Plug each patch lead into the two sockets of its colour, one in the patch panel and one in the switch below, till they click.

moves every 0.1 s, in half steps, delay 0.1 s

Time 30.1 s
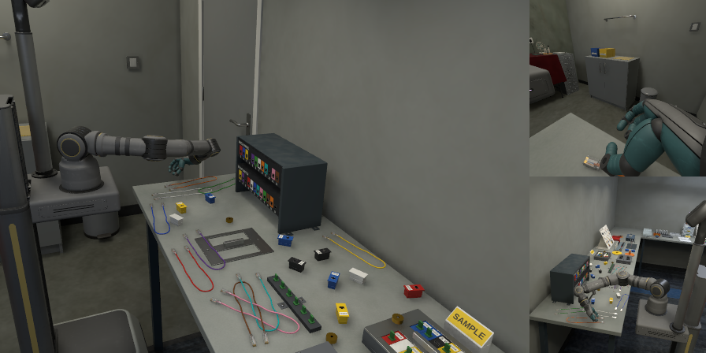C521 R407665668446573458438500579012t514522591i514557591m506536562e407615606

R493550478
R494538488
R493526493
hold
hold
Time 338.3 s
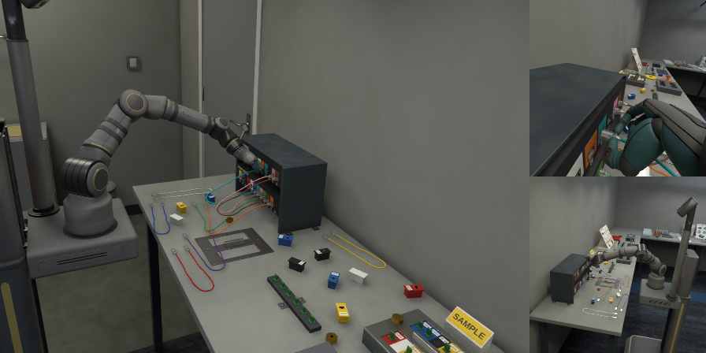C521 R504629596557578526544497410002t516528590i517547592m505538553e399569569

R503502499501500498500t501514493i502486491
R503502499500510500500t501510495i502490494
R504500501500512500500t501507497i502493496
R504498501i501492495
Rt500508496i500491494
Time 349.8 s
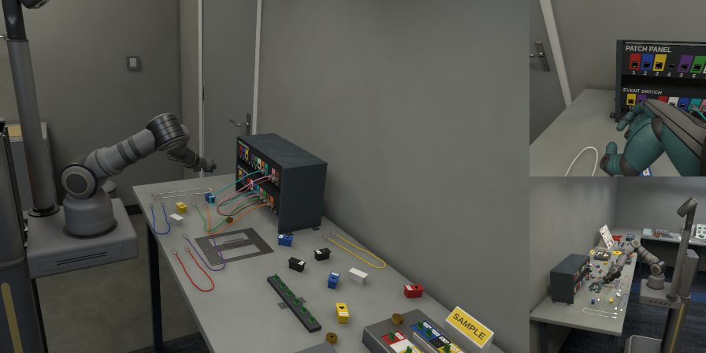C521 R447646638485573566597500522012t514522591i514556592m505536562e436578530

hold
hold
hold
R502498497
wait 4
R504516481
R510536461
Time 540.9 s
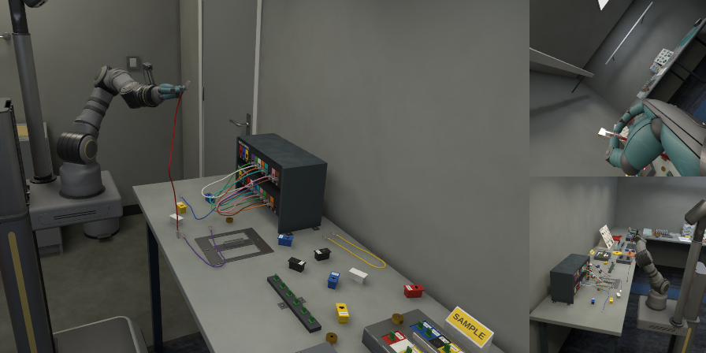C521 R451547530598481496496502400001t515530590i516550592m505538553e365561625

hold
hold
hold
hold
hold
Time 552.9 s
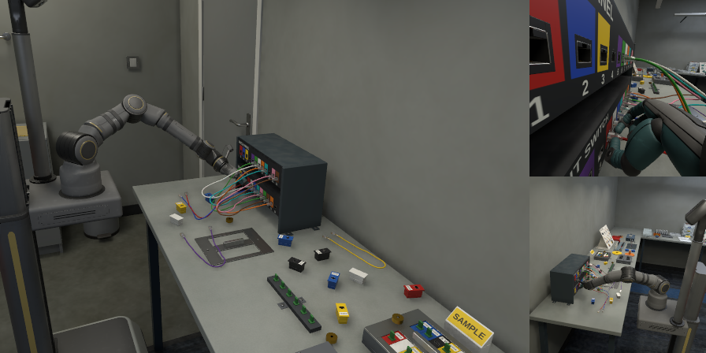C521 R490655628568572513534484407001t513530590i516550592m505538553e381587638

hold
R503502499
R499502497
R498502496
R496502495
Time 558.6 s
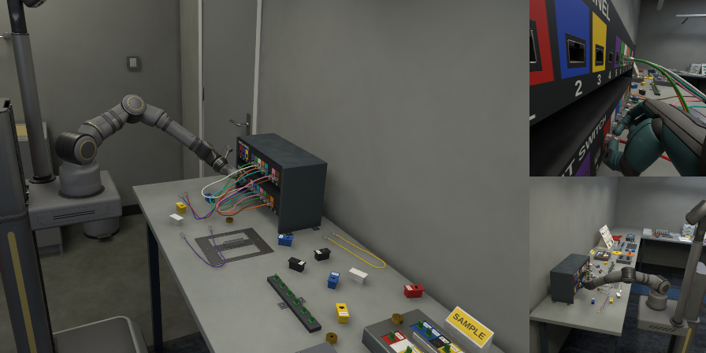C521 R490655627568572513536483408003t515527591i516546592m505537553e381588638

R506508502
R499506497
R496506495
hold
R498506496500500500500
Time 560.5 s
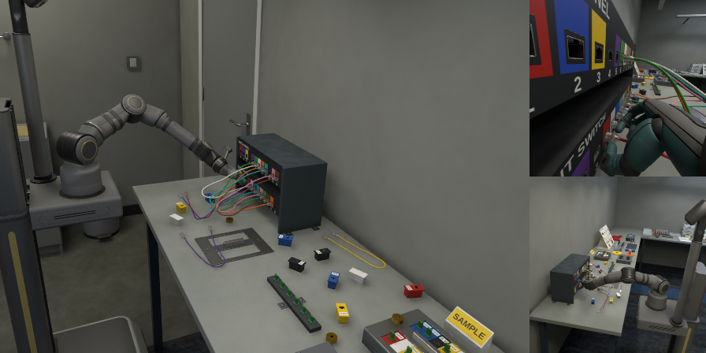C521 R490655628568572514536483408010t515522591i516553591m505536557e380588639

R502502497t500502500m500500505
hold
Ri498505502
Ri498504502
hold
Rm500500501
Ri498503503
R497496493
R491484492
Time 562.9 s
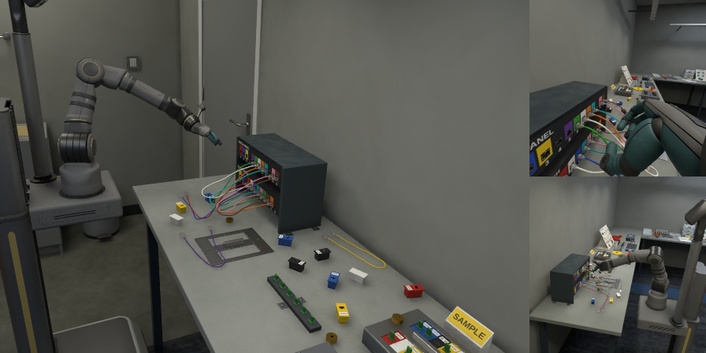C521 R464612620568572514536484408012t515522591i514557592m505536562e351554618

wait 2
R500498500
R497494501502500501500
R489488502502500504500e499486470
R483482503503498507500e501476450
R476476503503498507500e504468427
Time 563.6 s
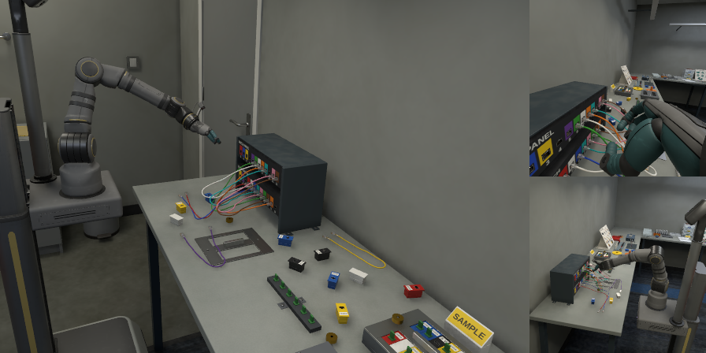C521 R463611620567572514536485408012t515522591i514557592m505536562e351553617

R473470501504496508500e508466411
R468468500505496511500e513468393
R468468497505496511500e522474379
R468470493504496512500e532484372
R474472489505494511500e542496369
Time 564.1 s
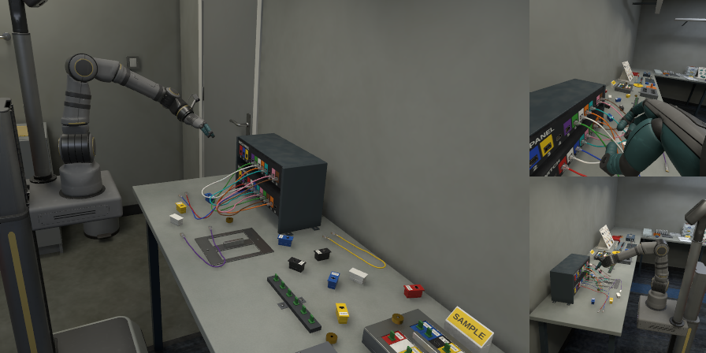C521 R457605621562576518540490409012t515522591i514557592m505536562e353546599

R476478486504494512500e551510370
R481484485505494511500e558522377
R484490484505496511500e561532389
R490496486505496511500e561540404
R493502485504498508500e559542421
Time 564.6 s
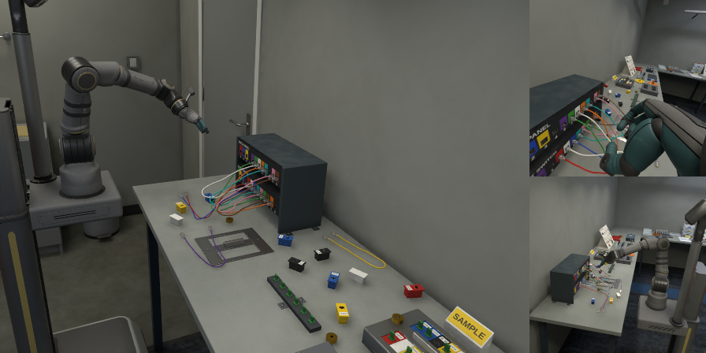C521 R451601618555580523544496410012t515522591i514557592m505536562e365550569

R496504488504498508500e550542437
R497506491e542534453
R499504494502498504500e528526470
Re516514484
hold
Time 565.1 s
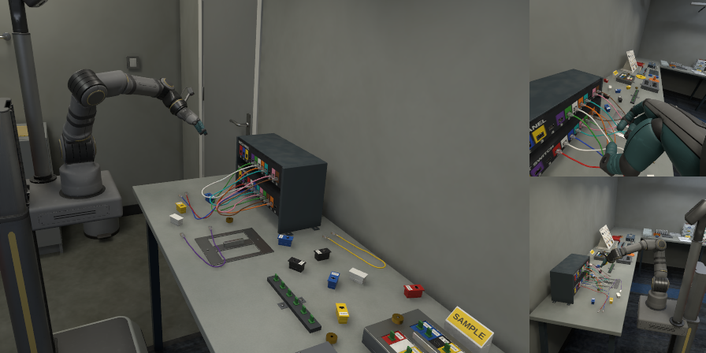C521 R450602616551582526545500411012t515522591i514557592m505536562e373556559

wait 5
R502502501
hold
hold
hold
hold
R503498499
R508498503501498498500
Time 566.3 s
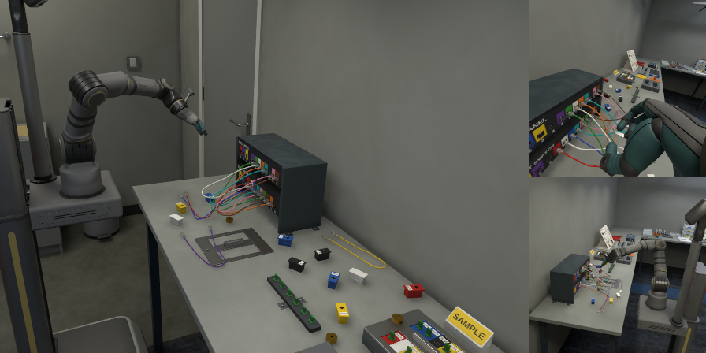C521 R451602616551582526545500411012t515522591i514557592m505536562e374556559

R516496509505494493500e497498501
R526492518508488488500e493496503
R536488525511482484500e489494505
R545484533514476480500e488492506
R551480542514468476500e485490507
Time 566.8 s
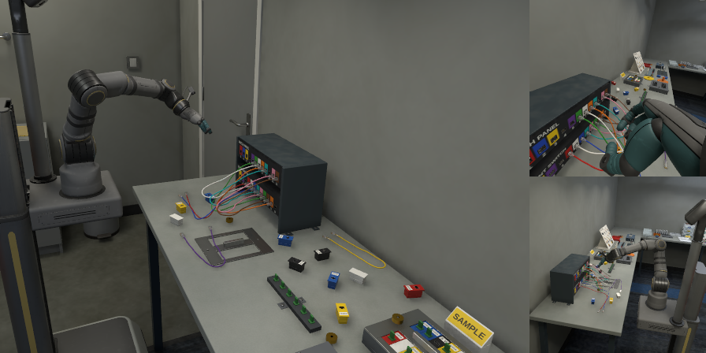C521 R456601620555576535553501415012t515522591i514557592m505536562e372556560

R554474549515462474500e484490509
R552470555515454471500e482488509
R545466562515446471500e480488511
R535466565512438472500e478486514
R521466568509432472500e477486516
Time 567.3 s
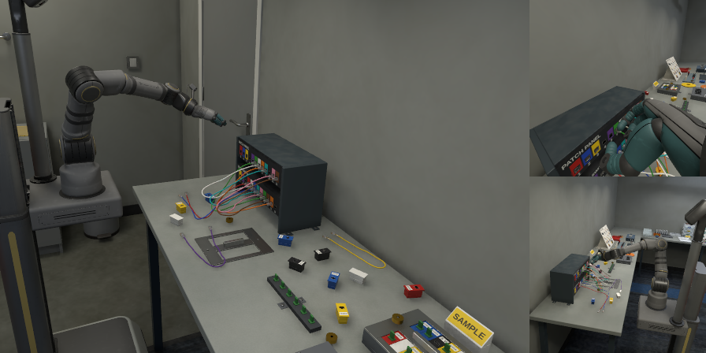C521 R465595631554563556574497433012t515522591i514557592m505536562e370554562

R508466566505426475500e478486519
R495468560499422477500e479486520
R488466543495422479500e482488519
R490464510491424482500e487490515
R504462462487432484500e495498504
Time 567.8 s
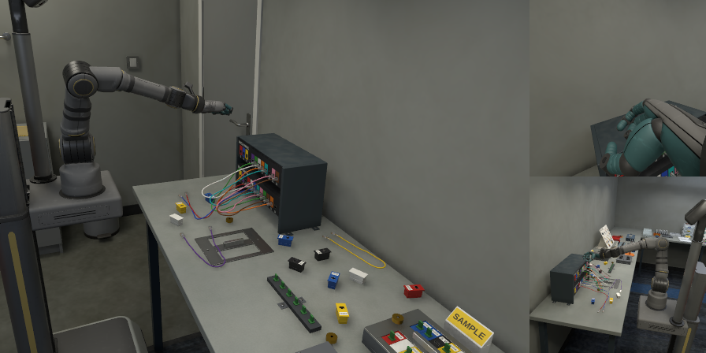C521 R465587644525555580597482482012t515522591i514557592m505536562e365550567

R528460393487444487500e506506487
R550470321488462489500e516516470
R556492267489478498500e522522457
R547518241489490502500e524528451
R525540241487498508500e524530451
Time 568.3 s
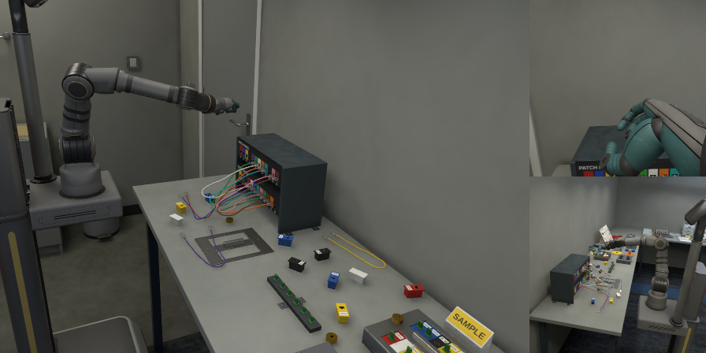C521 R472583610507561579596476510012t515522591i514557592m505536562e367553561

R503554252485500514500e522532454
R481562273485500519500e518530459
R464566298484500520500e518528464
R453562325485500521500e514524469
R450556354485500521500e513522475
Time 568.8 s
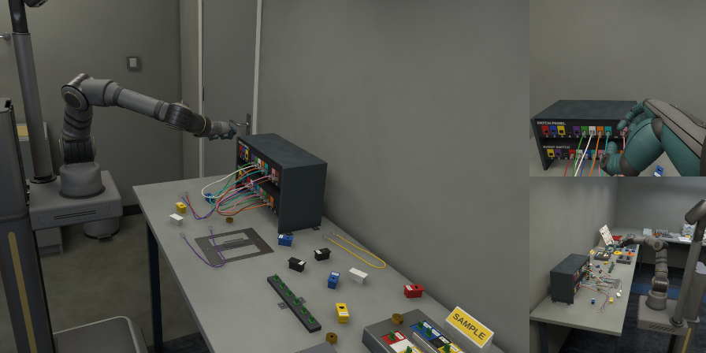C521 R469595564500569573598487512012t515522591i514557592m505536562e371559553

R451546384488500521500e511518481
R458536413490500518500e507516486
R469524440494500513500e505510489
R479514464494500508500
hold
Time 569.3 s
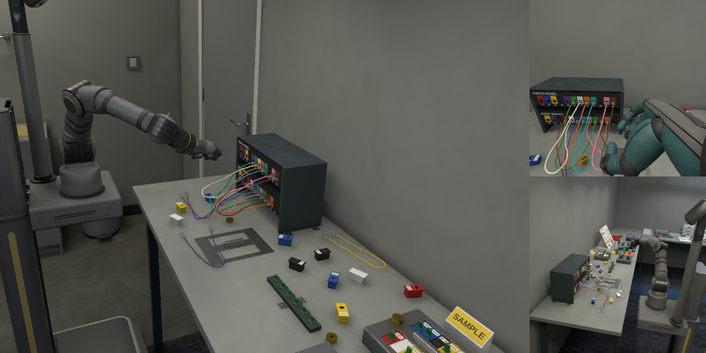C521 R460602546492573568599499512012t515522591i514557592m505536562e372562550

hold
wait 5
R502500504
hold
hold
hold
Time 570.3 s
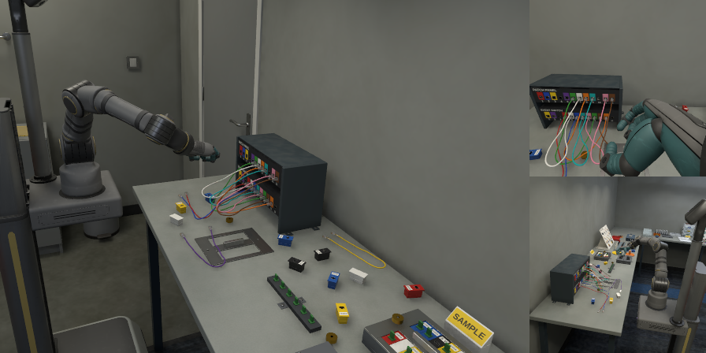C521 R460602545492573568599500512012t515522591i514557592m505536562e372562550

hold
R500532500
R500566500
R500606500
R502630501
R502650501
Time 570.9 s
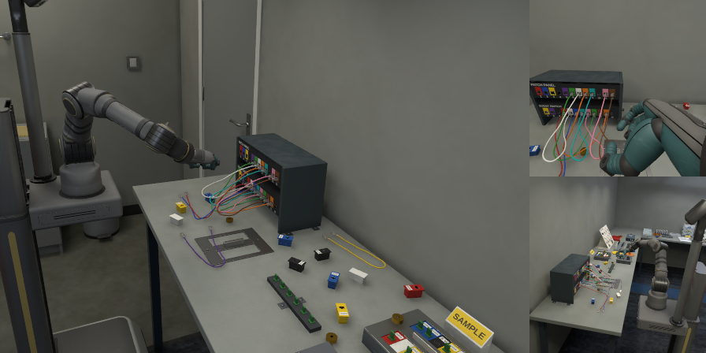C521 R460613545492573568599500512012t515522591i514557592m505536562e373564547

R501660503500498500500
R499658502
R499646502
R499620502
R499590502
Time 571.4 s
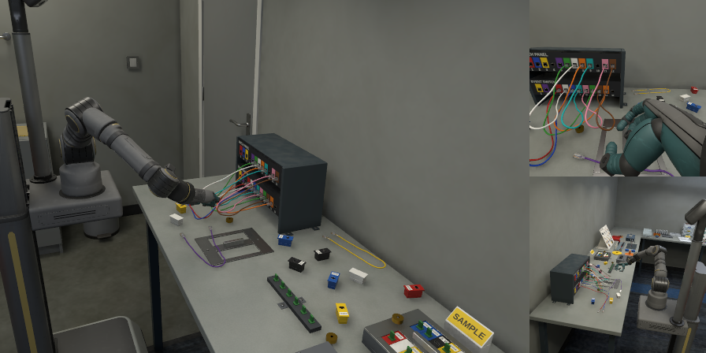C521 R460644545491573568599500513012t515522591i514557592m505536562e378576539

R501554503
hold
hold
hold
hold
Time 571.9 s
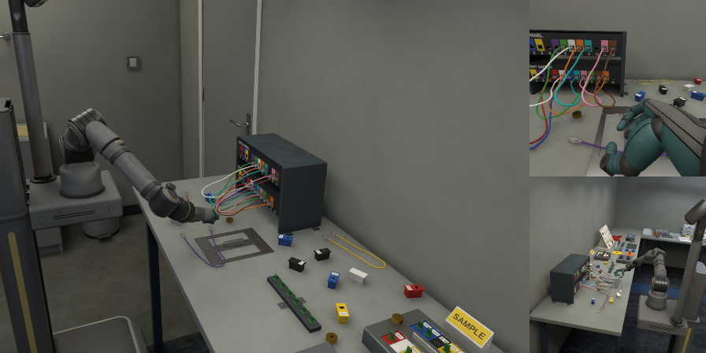C521 R460653545491573568599500513012t515522591i514557592m505536562e379579538

R496510524500498500500
R492522550500496500500
R487536579500494500500
R484544594500492500500
R483550600500492500500
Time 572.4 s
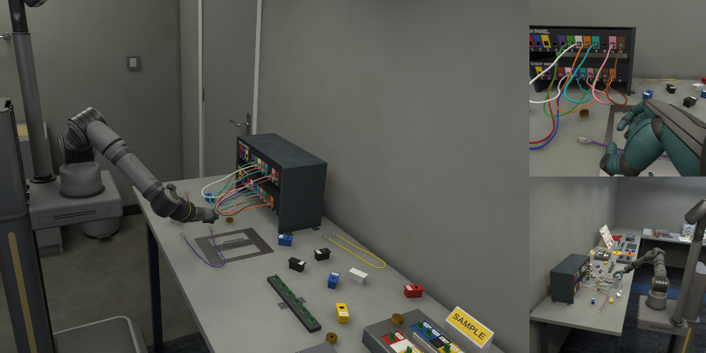C521 R458658555489573568599500516012t515522591i514557592m505536562e379578539

R484552594500492500500
R492558572
R502560550
R521550529
R536538518
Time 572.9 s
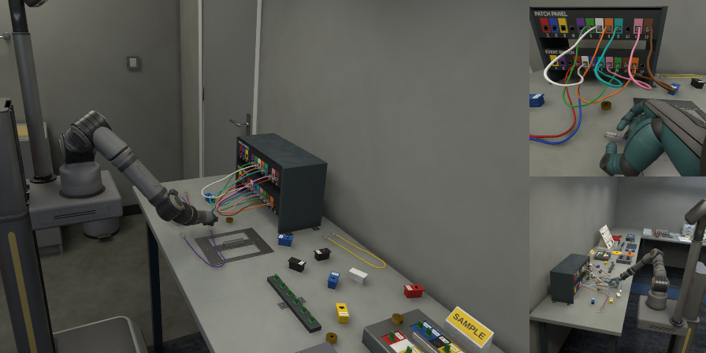C521 R457669569487573567598500519012t515522591i514557592m505536562e383583538

R538528512
R529526508
R517522504
R508520503
hold
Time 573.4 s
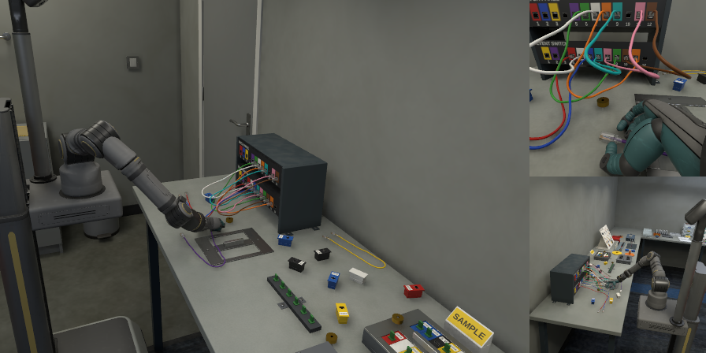C521 R462675571487573567598500519012t515522591i514557592m505536562e387588539

R500508500
hold
Rm500501500
Rt500502500i500497500
Rt500505500i501495500
hold
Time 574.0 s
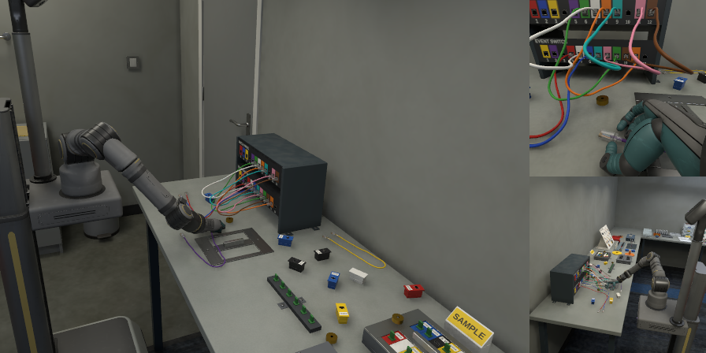C521 R462676571487573567598500519010t515524591i515555592m505537562e387589538

Ri501495500
Ri500495500
Ri500495500
Rt499502500i500495500
Ri500501500
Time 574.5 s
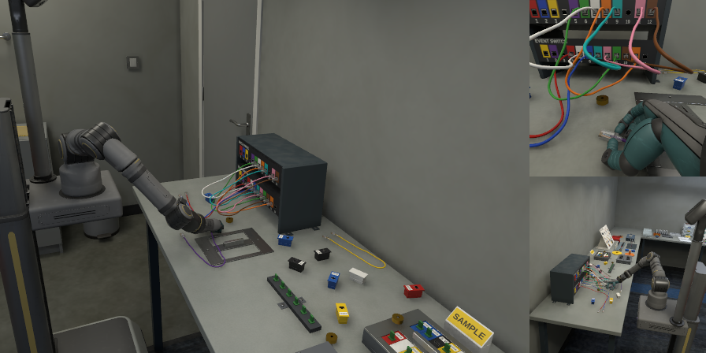C521 R462676571487573567598500519003t515527591i515548592m505537562e387589538

Rt500505497i501494497
Rt501511494i503488493m500500497
Rt501515491i503484490
hold
Ri503484490m500500497
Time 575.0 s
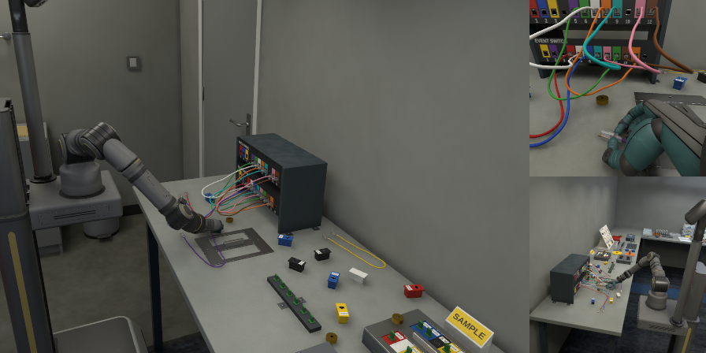C521 R462676571487573567598500519002t515528590i516548592m506537559e387589538

Rt501516491i503484490
Rm500500497
hold
Rm500500498
R496496499
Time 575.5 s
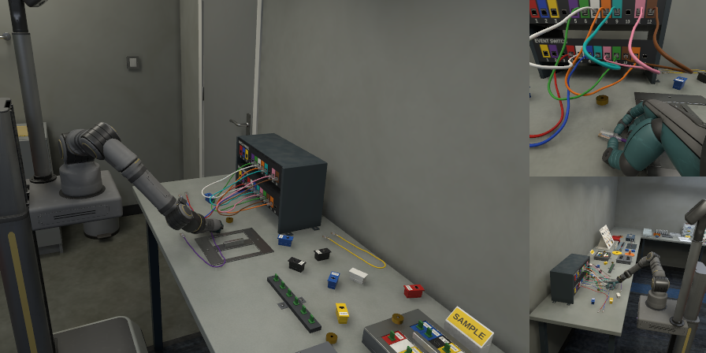C521 R462676570487573567598500519002t515528591i516547592m506537556e387589538

R488488499m500500498
R476478496
R466470493t501512493i503487492m500500498
R463466494t500508496i501491495m500501498
R472468495
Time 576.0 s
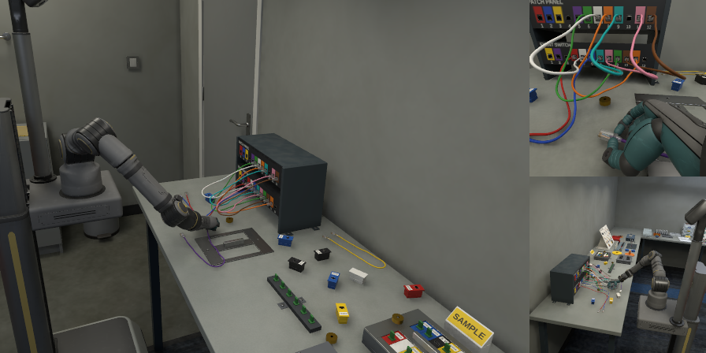C521 R458672569487573567598500519002t515528591i515547592m506537553e383584538

R482474498
hold
R498492499500498500500
hold
R502500501
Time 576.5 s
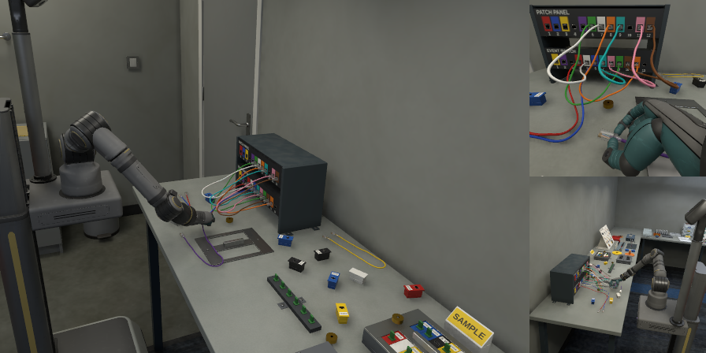C521 R455668569487573567598500520002t515528591i515547592m506538552e381581538

hold
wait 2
R500484500
R501466498503500502500
R503438492517502504500
R504418483534504507500
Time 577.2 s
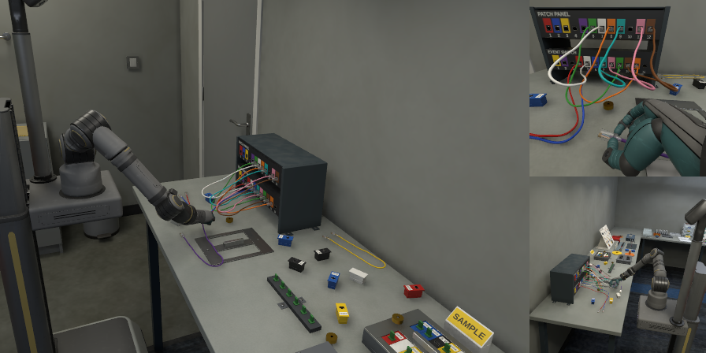C521 R456665569486572568598500520002t515528591i515547592m506538552e381579539

R506402473555508511500
R508392464571510513500
R509380458579516513500t500510495i502489494
R507370454579522508500t501512494i503488493
R506356448573530504500t501513493i503486491
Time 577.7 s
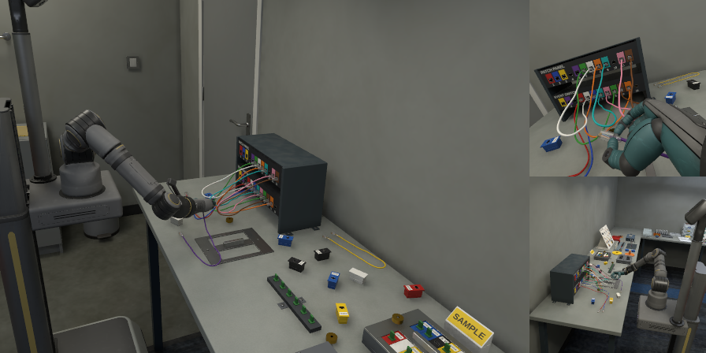C521 R457644564488538592599501513002t515528591i517547592m506538552e377581535

R505346447565540501500t501515492i502485490e433470488
R504332452557548498500t502516490i504484488e417442504
R502322462550556498500
R497316483539564496500
R492322502528568495500
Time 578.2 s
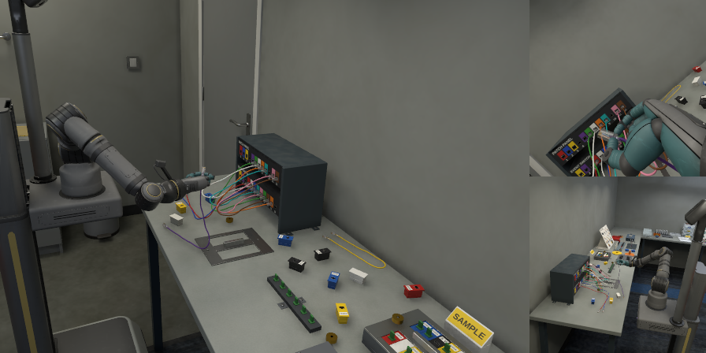C521 R459610554518498598598500482002t516528591i515547592m506538552e361569537

R489346516518564495500
R490372522511558498500
R493390524508552498500e479412682
R496410524506544499500e522436719
R498426520504538501500e557468735
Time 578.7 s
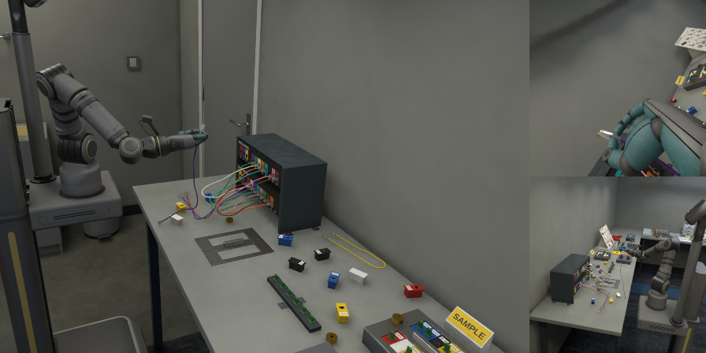C521 R458579556556487582583501444002t516528591i515547592m506538552e351547570

R499436519503534499500e563500723
R500432517502534497500e537520686
R496416519503536495500e507536660
R491392523505544493500
R489380526505548493500
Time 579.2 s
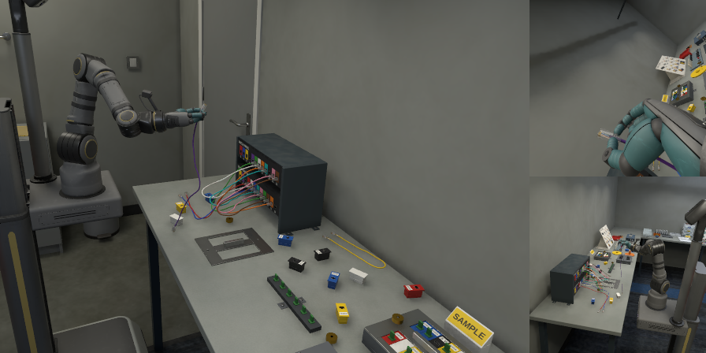C521 R458564559575485565566503425002t516528591i515547592m506538552e359550609

R490394525503544492500
R493424517503532492500
R497460508
hold
Rt500513493i503486491
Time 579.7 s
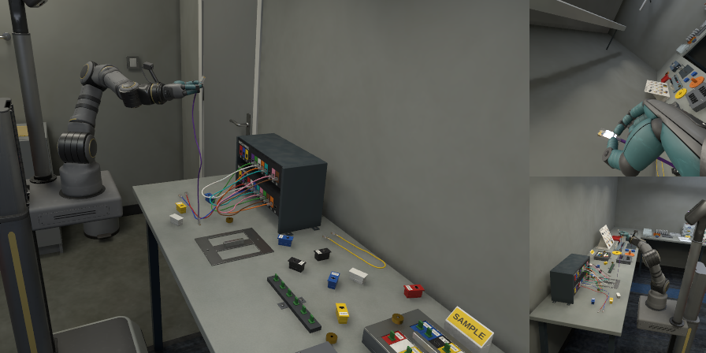C521 R456548562587481545546502411002t516528591i515547592m506538552e354558624

Rt499509496i502490494
Rt499507497i502491495
hold
hold
hold
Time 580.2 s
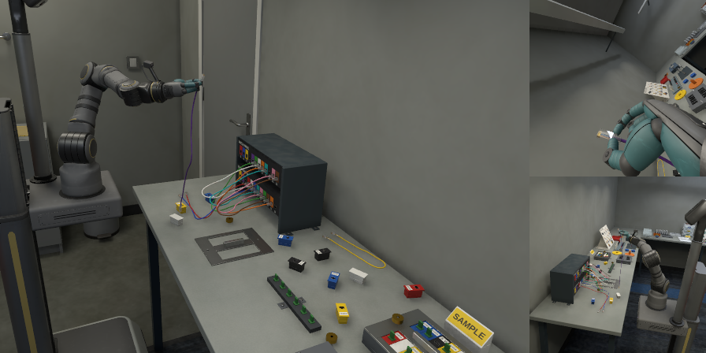C521 R456547562587481545546502411002t515528591i517547593m506538552e354558624

R504502498
hold
hold
hold
hold
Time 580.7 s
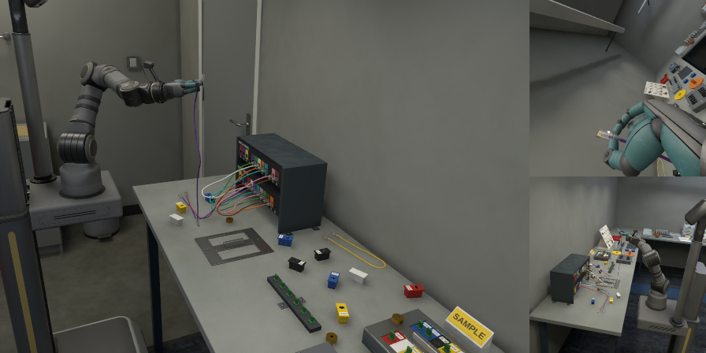C521 R457548562587481545546502411002t515528591i517547593m506538552e354558624

hold
hold
hold
Rt501508496
hold
